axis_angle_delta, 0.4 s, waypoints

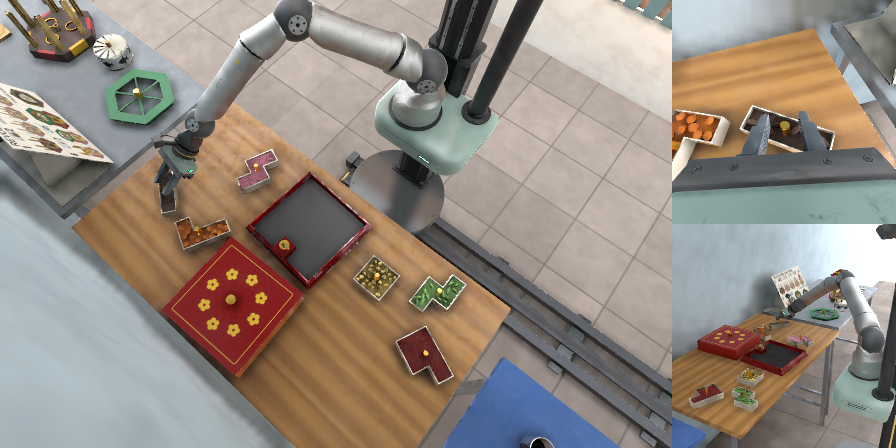R 714 -394 66, 75 -15 -64, -20 -98 0, 36. Base. Camera 835 353 1141, -30 -25 -92, -65 76 0

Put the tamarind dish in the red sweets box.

position: 0.2 -0.2 -1.9; rotation: -0.50 -0.67 -0.55 0.1
base: 0.0 0.0 0.0
